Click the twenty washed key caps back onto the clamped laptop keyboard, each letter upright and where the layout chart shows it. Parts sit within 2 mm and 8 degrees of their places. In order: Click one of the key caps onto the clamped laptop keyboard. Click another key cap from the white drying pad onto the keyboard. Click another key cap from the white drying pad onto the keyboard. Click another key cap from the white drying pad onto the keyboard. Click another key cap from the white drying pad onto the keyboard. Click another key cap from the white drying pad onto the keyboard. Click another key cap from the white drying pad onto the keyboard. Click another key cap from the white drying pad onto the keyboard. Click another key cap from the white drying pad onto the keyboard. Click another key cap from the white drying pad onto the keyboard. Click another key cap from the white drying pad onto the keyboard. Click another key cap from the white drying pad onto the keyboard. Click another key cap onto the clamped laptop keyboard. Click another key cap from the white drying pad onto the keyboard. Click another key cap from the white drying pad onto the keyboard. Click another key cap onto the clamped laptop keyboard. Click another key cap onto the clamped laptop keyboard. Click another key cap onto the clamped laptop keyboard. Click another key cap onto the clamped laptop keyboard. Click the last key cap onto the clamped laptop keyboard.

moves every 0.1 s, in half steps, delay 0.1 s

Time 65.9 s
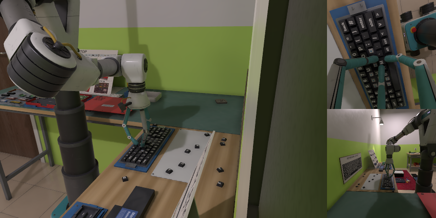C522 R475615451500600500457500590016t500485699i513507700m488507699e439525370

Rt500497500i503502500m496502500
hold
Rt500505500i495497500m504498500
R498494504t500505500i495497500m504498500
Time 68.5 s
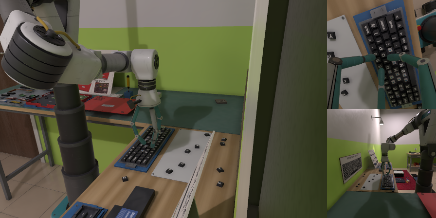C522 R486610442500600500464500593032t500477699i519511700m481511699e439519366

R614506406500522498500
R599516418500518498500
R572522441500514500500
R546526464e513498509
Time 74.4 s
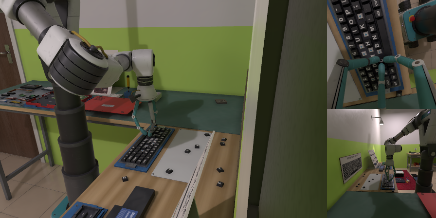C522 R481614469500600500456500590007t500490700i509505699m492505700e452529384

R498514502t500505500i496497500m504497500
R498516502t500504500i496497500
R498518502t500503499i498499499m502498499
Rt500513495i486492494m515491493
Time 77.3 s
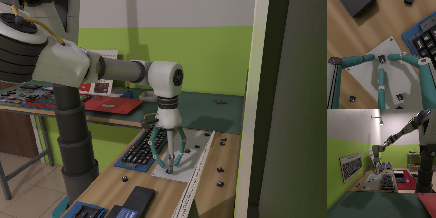C522 R501615413500600500491500600033t500477700i519511699m481511699e432514360

R498524502500496500500t500503499i498499499m502498499
Rt500504499i496498499m504497499
Rt500505500i497499500m503498500
R498502502500500500500t500503501i498499501m503499501
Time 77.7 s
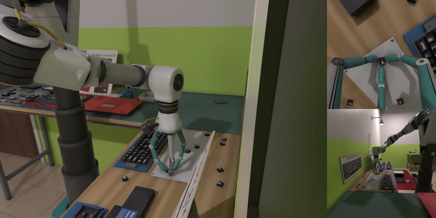C522 R501618413500600500489500599020t500483699i514508698m486508699e432515360

Rt500503501i498499501m503499501
Rt500502499i498499499m502499499
Ri497498499m503499499
Rt500504499i496497499m503498499
R496494504500502500500
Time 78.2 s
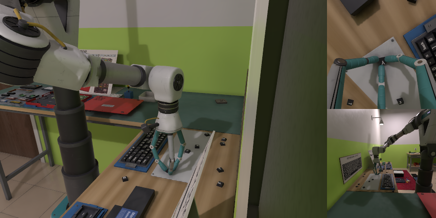C522 R501618413500600500489500599015t500486699i513508699m489507699e432515360

R495478509500504500500
R489466527500520500500
R481458557500544500500
R469460592500574500500
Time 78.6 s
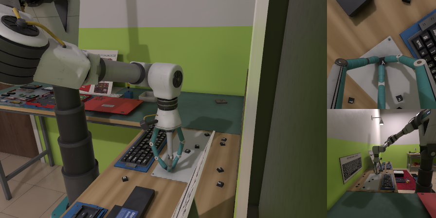C522 R500616415500600500494500600014t500487699i512508699m489506699e432515360

R458466622500598500500e518538530
R450474641500612500500e523554544
R447484649500620500500e527568557
R447496647500618500500e524578568
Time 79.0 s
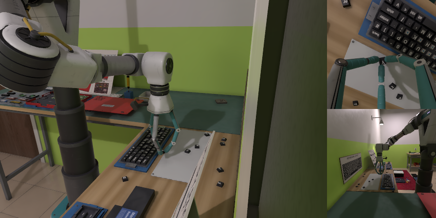C522 R494611433500600500544500590014t500487699i512508699m489506699e434520364

R453508632500610500500
R464518605500586500500
R476526569500556500500
R486524536500530500500
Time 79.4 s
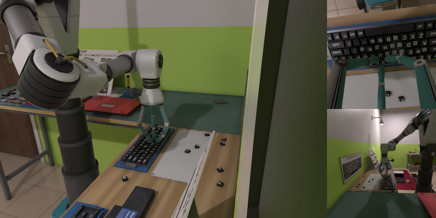C522 R487612453500600500585500552014t500487699i512508699m489506699e438533375

hold
R497506506
hold
hold
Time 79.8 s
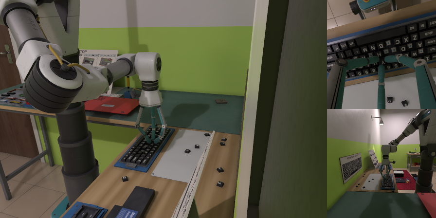C522 R486615456500600500589500545014t500487699i512508699m489506699e438537379

hold
Rt500502500i497497499m502500500
Rt500501500i499499500m501500500
Rt500499500i501500500m499500500
Ri501501500m499500500
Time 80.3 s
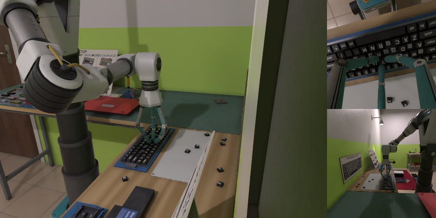C522 R486615456500600500589500545014t500487700i512508700m489507699e438537379

Rt500498500i502501500m498501500
Rt500497500i502501500m498501500
Rt500496500i503501500m497502500
R500498502t500497500m497502500
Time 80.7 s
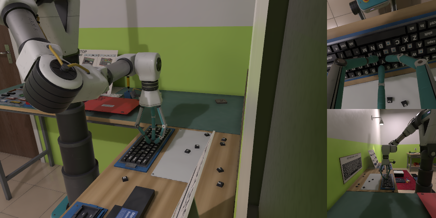C522 R486615456500600500589500545019t500484700i514509700m487508699e438537379

Ri501500500
hold
R500498502
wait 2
R500496504t500506500i495497500m504497500
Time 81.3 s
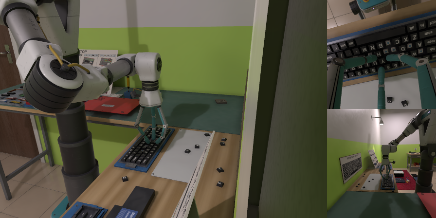C522 R486615456500600500589500545025t500481700i516510700m484509699e438537379

R503494506
R503492506t500506500i495497500m504498500
Rt500506500i495497500m505498500
Rt500506500i495497500m504498500
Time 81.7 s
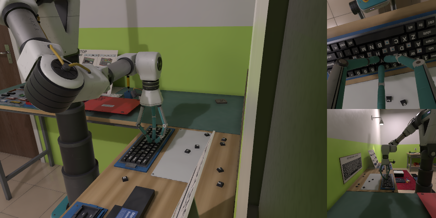C522 R487614456500600500589500545012t500489700i511506700m488507699e438537379

R498500502t500506500i495497500m504497500
R498504502t500505500i495497500m504497500
R498512502i495497500m504498500
R498514502m505497500
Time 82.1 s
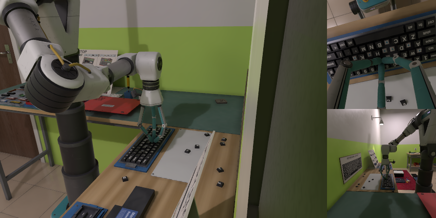C522 R487615456500600500589500545000t500495700i506504700m493504700e439537379

R498518502t500508497i491495496m508496497
R498518502t500514495i484491493m515492493
Rt500510496i489494495m510495495
Rt500510496i489493495m511494495
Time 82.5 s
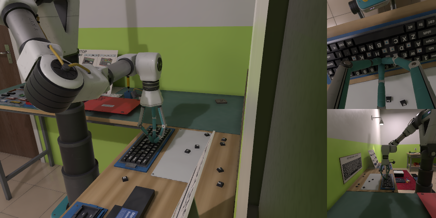C522 R487615456500600500589500545000t500496700i504503699m494503700e438537379

Rt500511497i488492495m512493495
Rt500512496i487492494m514492494
Rt500513496i485491494m515491494
R498504500500502500500t500510496i488492494m512493494
R502484500t500498499i499499498m502499497
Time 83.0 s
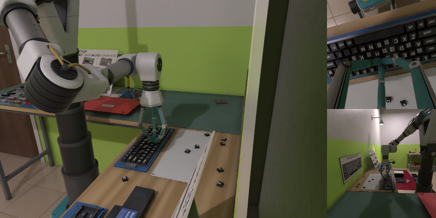C522 R487615456500600500589500545000t500496699i504503699m494504700e439537380

R519470492500506500500t500485500i512506500m490506499
R550466480500510500500t500481501i516508501m486508501
R586472464500516500500t500486501
R617486450500522500500m494503501e537470504
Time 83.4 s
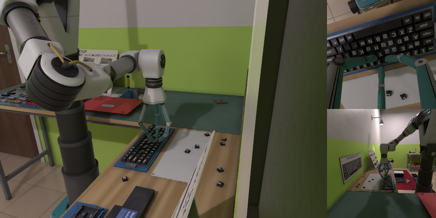C522 R491612454500600500591500541027t500479700i517510699m483510699e439536379

R631498446500526500500
R627508449500524498500
R602518458500520498500
R569522470500514498500
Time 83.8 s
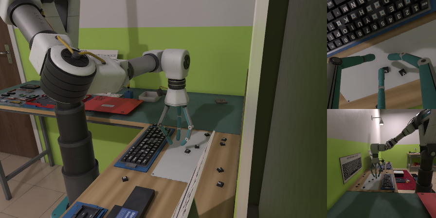C522 R511612446499600500596501529033t500477700i520511700m480511700e446532381

R540520483
hold
R506506499
hold
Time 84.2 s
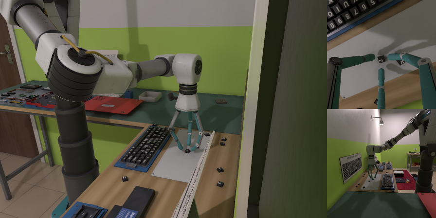C522 R518615443500600500597500525033t500477700i520511700m480511700e449532384

hold
hold
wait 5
R496510502500498500500t500506500i495497500m505497500
R496520502500496500500t500511500i491495500m509495500
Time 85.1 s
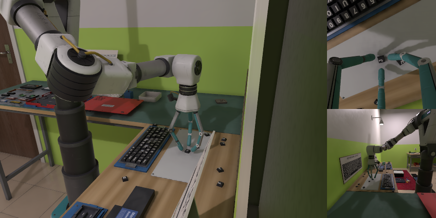C522 R518615443500600500597500525033t500477700i520511700m480511700e448532384

R496522502t500504499i495497499m505497499
Rt500501500i499499500m501500500
Rt500501500i499500500m501500500
R498500502t500505499i495498499m504498499
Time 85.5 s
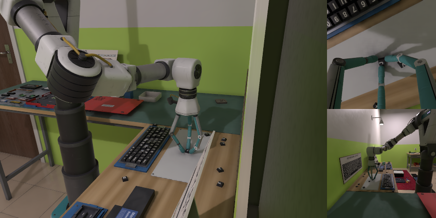C522 R518618443500600500596500526018t500484699i513507699m487508699e448533384

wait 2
Ri497498499m503498499
hold
R496492502500498500500
R494478503500496500500
R483466506500478500500
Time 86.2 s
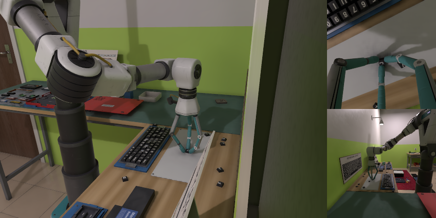C522 R518618443500600500596500527014t500487699i511507699m488507699e448533384

R463458510500450500500
R438462517500418500500e491466461
R416468520498390500500
R402476524500372500500
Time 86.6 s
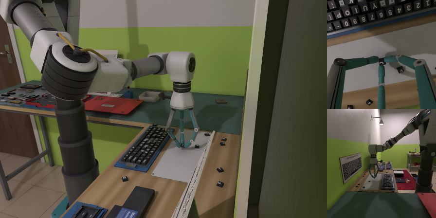C522 R512612444501600500585499553014t500487699i511507699m488507699e447530381

R396486526498362502500
R394492527500360502500
R395496529500358502500
R398502526500366500500e489472471
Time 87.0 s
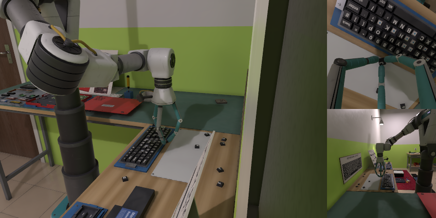C522 R496610448500600500527500596014t500487699i511507699m488507699e444525374

R406510523500378500500
R428518519500404500500
R451524514500438502500
R475522509500466502500
